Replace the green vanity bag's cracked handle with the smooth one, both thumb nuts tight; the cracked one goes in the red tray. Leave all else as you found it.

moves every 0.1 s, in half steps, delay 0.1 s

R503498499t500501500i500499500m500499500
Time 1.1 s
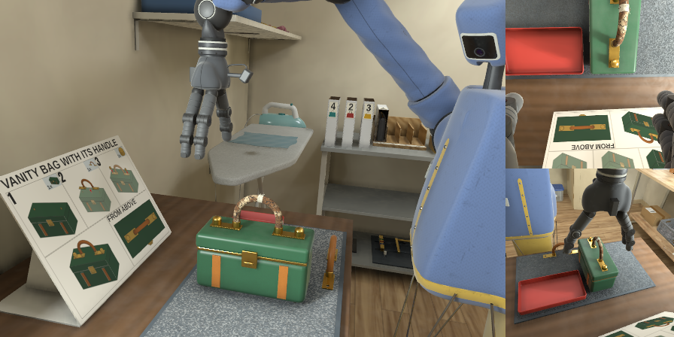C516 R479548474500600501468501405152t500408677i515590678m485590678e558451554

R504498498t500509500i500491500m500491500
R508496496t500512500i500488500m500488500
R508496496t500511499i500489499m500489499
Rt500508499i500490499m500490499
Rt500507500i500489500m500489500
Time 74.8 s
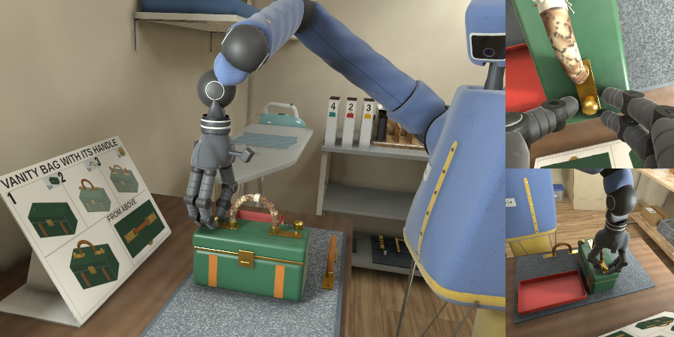C516 R483585458500600500448500415027t500475677i515524678m485524678e529471555

R506490503500522500500t500504499i500498500m500497499
R506496506500522500500t500509497i500494499m500494498
Rt500505500i500494500m500495500
Ri500496501m500497501
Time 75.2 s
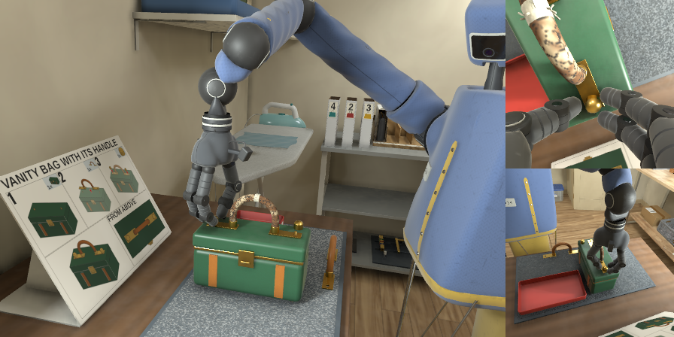C516 R483584459500600500435500424017t500481675i515520677m485520677e529471557

R503500497t500502502i500497501m500498501
Rt500504500i500501500m500496500
R501498499500502500500t500501500i500499500m500499500
R501498499500496500500t500505497i500495498m500496498
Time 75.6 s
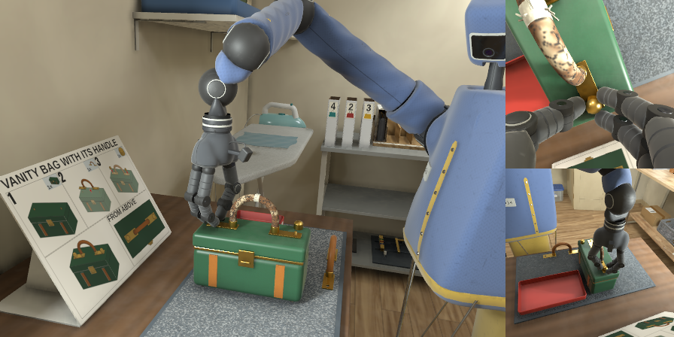C516 R484584459500600500435500424011t500484677i515518678m485517678e529472557

R501498499500468500500t500510496i500490497m500492497
R501498499501438501500t500509496i500491497m500493497e514480489
R500496500501416501500
R499498499500408500500t500510495i500491496m500492497e520472483
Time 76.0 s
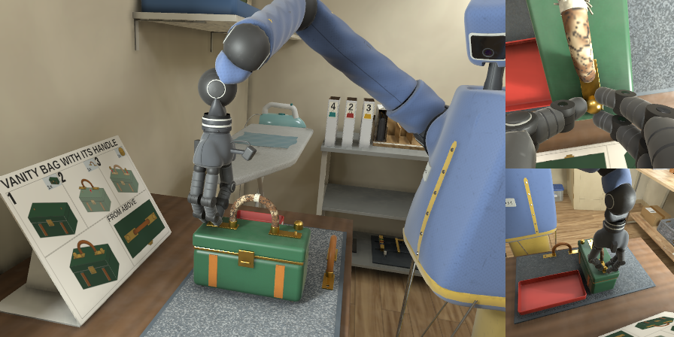C516 R483584459500600500463500407007t500485675i515515678m485515677e530469556

R499498499500412500500t500512495i500490496m500491497
R500496497499424501500t500509496i500493497m500493497
R501496499499454501500t500503499i500497499m500498499
R501496499500484500500t500499500i500501500m500501500
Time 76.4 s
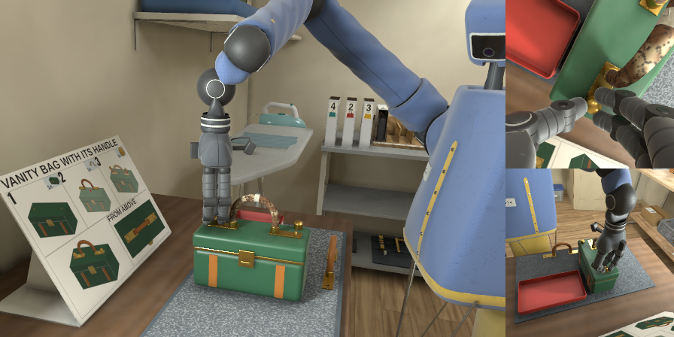C516 R483584459500600500524500403006t500486675i515514677m485515677e535463553

Rt500498500i500502500m500502500
R501496499500506500500t500497500i500503500m500503500e501500496
R503496500500532500500i500503500m500503500e494508503
R504498499500560500500t500498500
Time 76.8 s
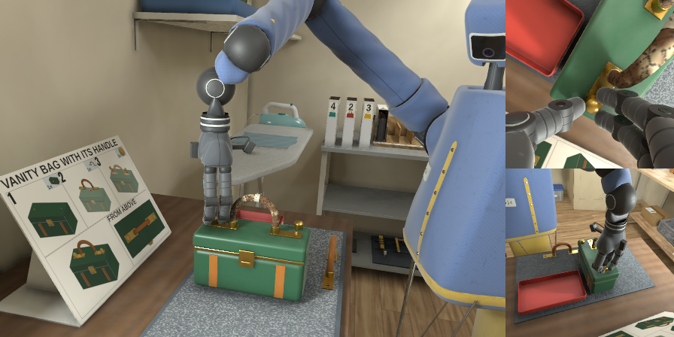C516 R483583459500600500522500402012t500483676i515517677m485517677e536462552

R504498499500580500500t500498500
R504500499500592500500t500498500i500501500e473534513
R504498499501596499500t500497501m500501501
R507498496501596499500t500499501i500500501m500500501e476536507
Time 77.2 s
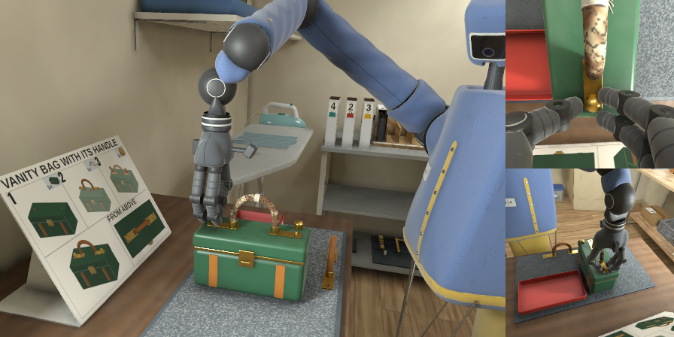C516 R483584459500600500459500409016t500480676i515519678m485519677e531468556

R504498496500590500500t500503501i500501501m500497501e479532507
R504498496500578500500t500504500m500495500e486520503
R503500497500552500500t500505500m500495500e500500494
R503500497500520500500t500502499i500496499m500498499e509488489
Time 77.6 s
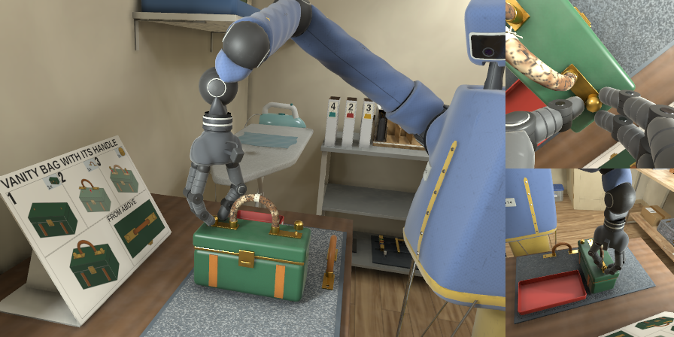C516 R484584459500600500413500451013t500482677i515520678m485516678e527474558

R503498497500504500500t500501500i500498500m500499500
Ri500494500
R501500499500478500500t500501499i500498499m500498499
R501498499500446500500t500507497i500494498m500494498e511482489
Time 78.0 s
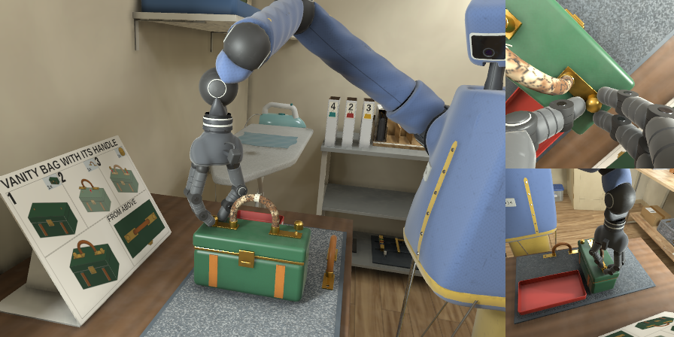C516 R484584459500600500412500453010t500484676i515518679m485515678e529472557

R500498500501422501500t500513495i500491496m500490496
R500498500501408501500t500514494i500489495m500490496e520472483
R500498500500402500500t500513495i500489496
R499498499500402500500i500488496m500490497e524470482
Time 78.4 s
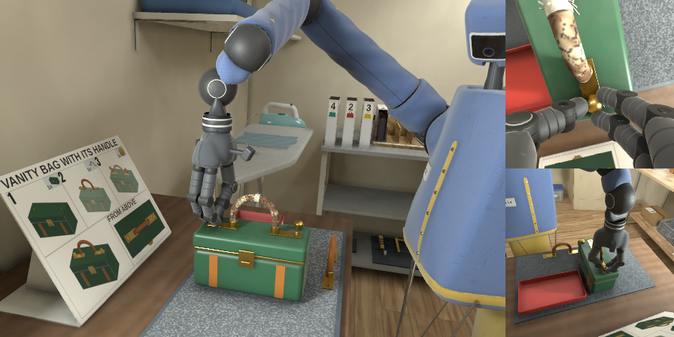C516 R483584459500600500456500410005t500487675i515517678m485512677e533466554

R499498499499408501500e517480486
R500498497499416501500
R501500499500440500500
R501500499500474500500
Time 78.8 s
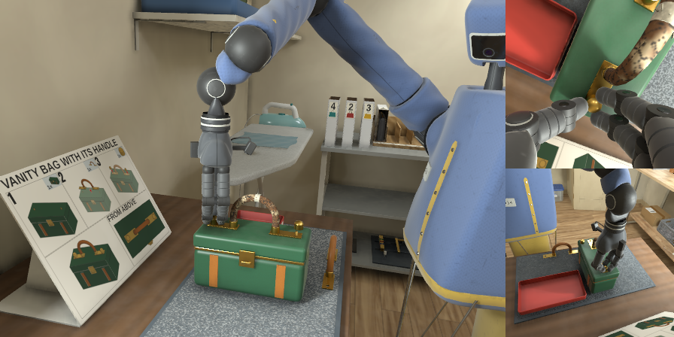C516 R483584459500600500521500402005t500487675i515516678m485512678e537460551

R501498499500494500500
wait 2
Rt500506498i500494498m500495498
R503498500500502500500t500501500i500499500m500499500
Rt500499500i500501500m500502500
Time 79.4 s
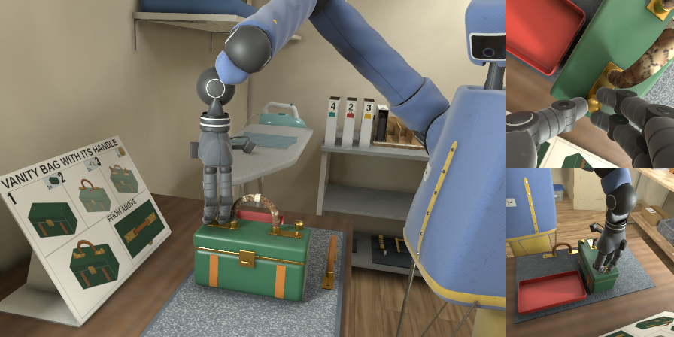C516 R483584459500600500527500404005t500486676i515516678m485512678e538459550

R503498497500506500500t500497500i500503500m500503500
R504498499500534500500t500496499i500504499m500504499
R504498499500562500500t500496500i500504500m500504500
R504500499500582500500t500497500i500502500m500503500e476530513
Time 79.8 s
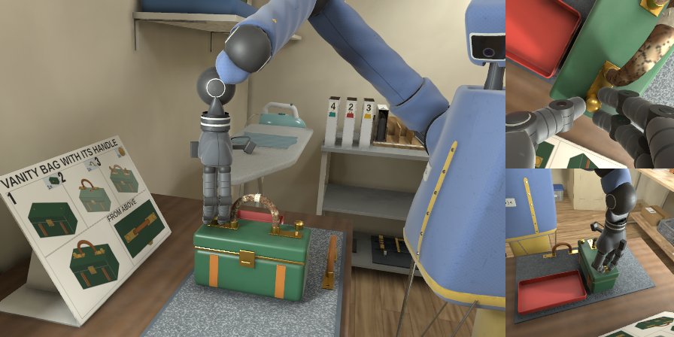C516 R483583459500600500515500401012t500483676i515519678m485515678e537461552

R504498499500594500500t500499500i500499500
R506498497501598499500t500498500i500499500m500503500
R503498497501596499500t500501501i500498500m500498500e475536508
R504500496501588499500t500503501i500495500m500496500
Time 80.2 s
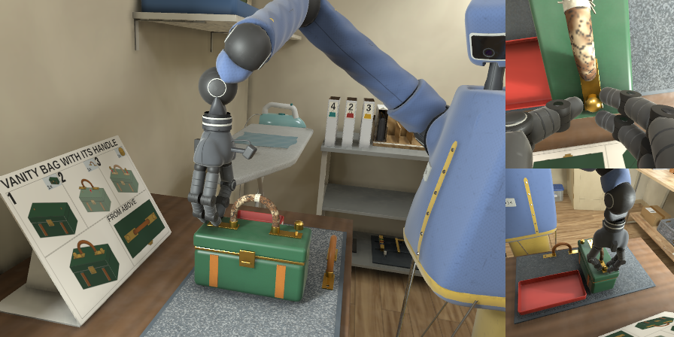C516 R483583459500600500449500414016t500480676i515520678m485518678e531468556

R504498496500578500500e482526504
R504500496500550500500t500504500i500495500m500496500
R503500497500518500500t500502500i500499500m500499500
Rt500505498i500497499m500497499
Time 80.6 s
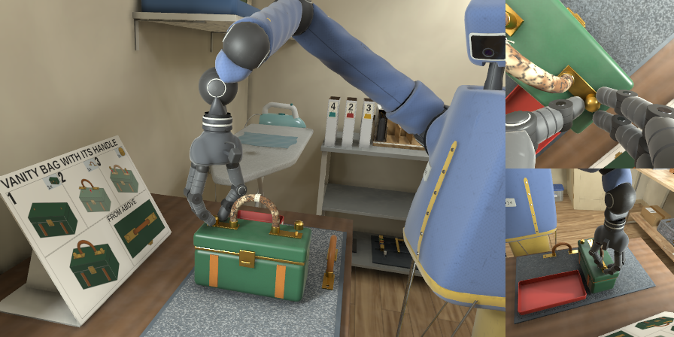C516 R484584459500600500411500455010t500483677i515517678m485514678e528473557

Rt500508496i500495497m500496498
R501500499501474501500t500505498i500497499m500498499
R500498500501442501500t500505498i500496499m500498499
R500498500500420500500t500506497i500495498m500498499e516476487
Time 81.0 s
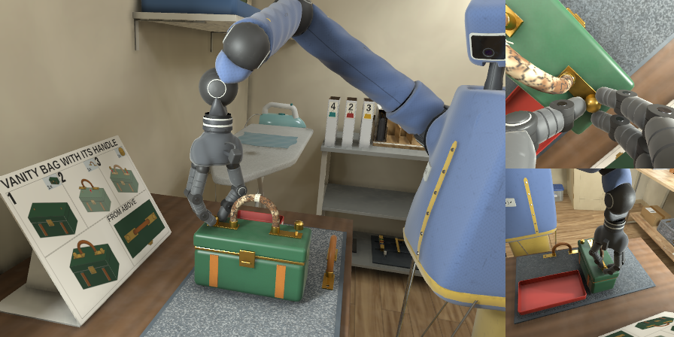C516 R484584459500600500414500448008t500484676i515516678m485513677e528473557

R500498500500408500500t500507497i500494498m500497499
R500498500501404501500t500508496i500493497m500496498e523470483
R499498499500402500500t500509496i500492497m500495498
R499498499500408500500e521472482
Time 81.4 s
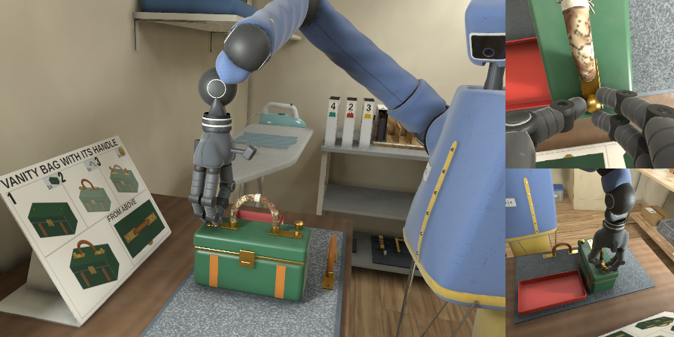C516 R483584459500600500465500406007t500485676i515516678m485513677e533466554

R499498499499418501500
R500498500499444501500t500504499i500496499m500498499
R501496499t500499500i500501500m500501500
Rt500498500i500502500m500502500
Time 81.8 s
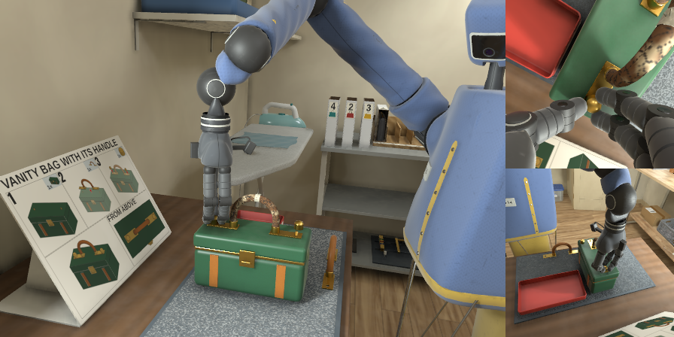C516 R483584459500600500524500403007t500485675i515516678m485512677e537460551

Rt500497500i500503500m500503500
R503498500501520501500m500503500
R504498499501552501500t500498500e487516504
R504498499500576500500
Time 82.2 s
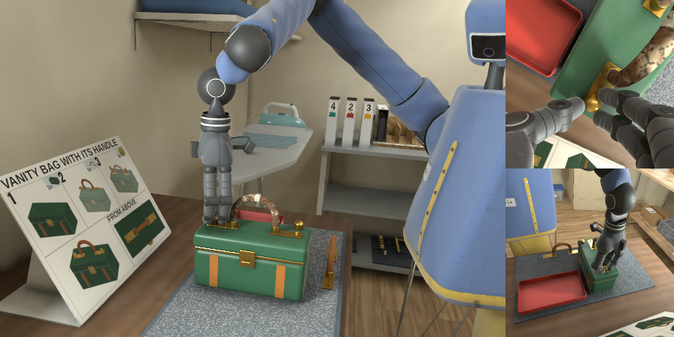C516 R483583459500600500519500402013t500482676i515519678m485516677e537461552

R504498499499590499500e473534516
R504498499500596497500t500499500m500502500
R504498499501596499500t500498501m500503501
R504498496501592499500t500503501i500496500m500498501e476534507
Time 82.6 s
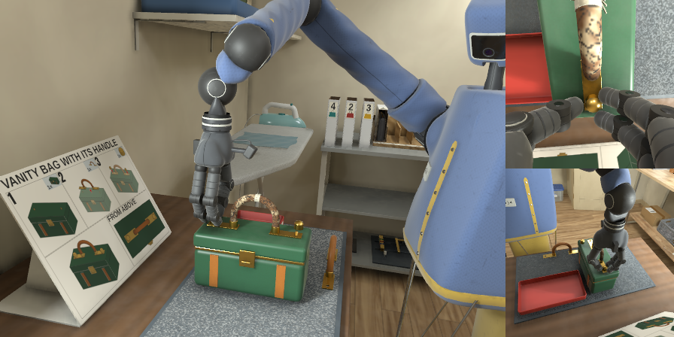C516 R483583459500600500455500411015t500481676i515520678m485517677e532467555

R504498496500582500500t500503501
R504498496501562501500t500504500i500496500
R503500497501530499500t500501500i500499500m500501500
R501500496500508500500t500504498i500497499m500498499
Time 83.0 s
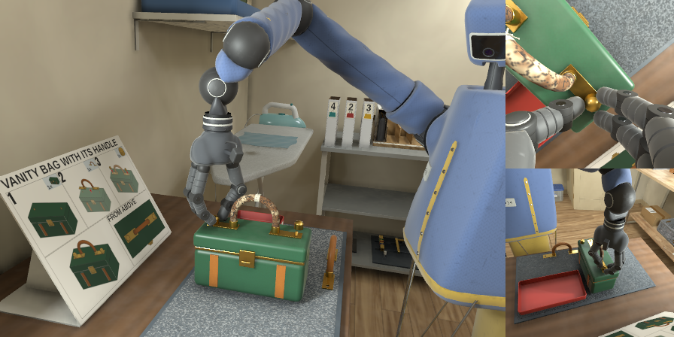C516 R484583459500600500412500453011t500483677i515517678m485515678e528473558

R501500499t500508497i500495498m500495498
R501500499500486500500t500505498i500497499m500497499
R500500500500456500500e510484490
R500498500501428501500t500505498i500496499
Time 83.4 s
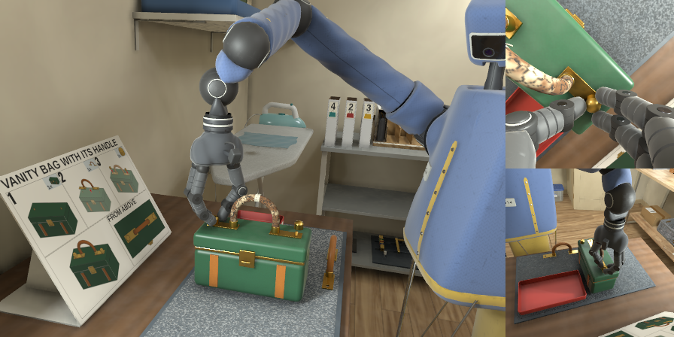C516 R484584459500600500412500452008t500484676i515516678m485513677e527474558

R500498500501410501500i500495498m500498499
R499500499500402500500t500507497i500494498m500497499e521470484
R497500500500402500500t500508496i500493497m500496498
R499498499499406501500t500509496i500492497m500495498e523470483
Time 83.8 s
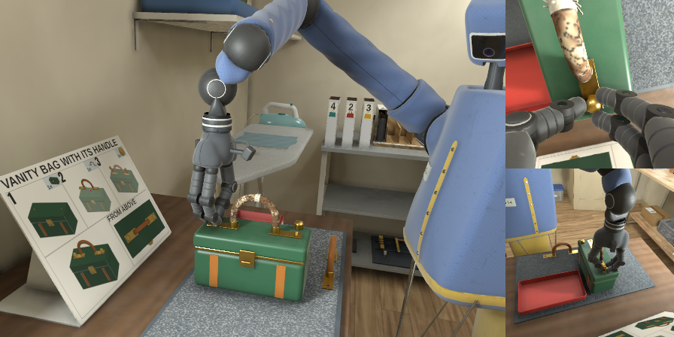C516 R483584459500600500459500409007t500485676i515516678m485513677e532467554

R499498499499414501500
R499498499500430500500t500506498i500495498m500497499
R501498499501464501500t500501500i500499500m500499500
R501498499t500498500i500501500m500501500
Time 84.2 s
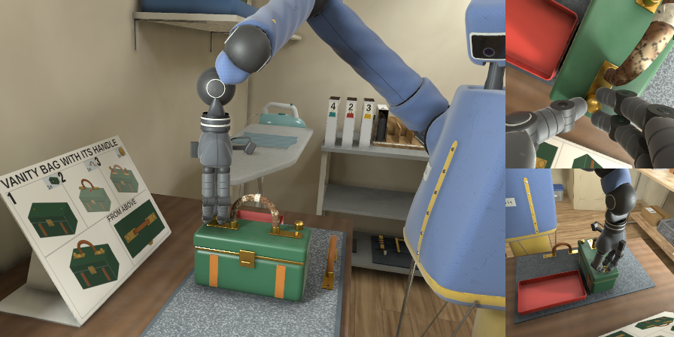C516 R483584459500600500522500402007t500485675i515516677m485513676e537461551

Rt500497500i500502500m500503500
R503498500500510500500t500497500i500503500m500503500
R504498499500538500500m500503500
R504498499500568500500e480526514
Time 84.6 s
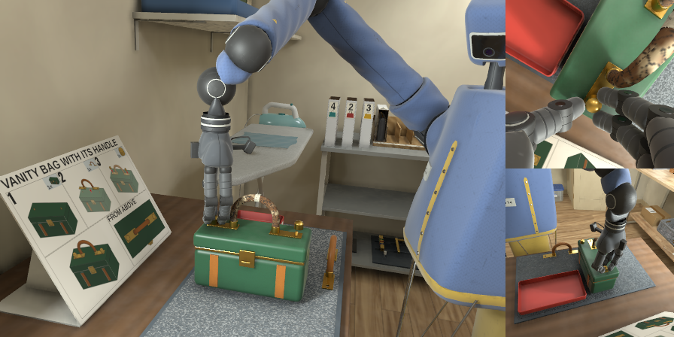C516 R483583459500600500523500403012t500482676i515518678m485515676e537460551

R504498499500586500500
R504498499500594500500t500499500m500501500e475534514
R503498497500596500500m500502501
R504496496500594500500t500503501i500496501m500499502e475536511
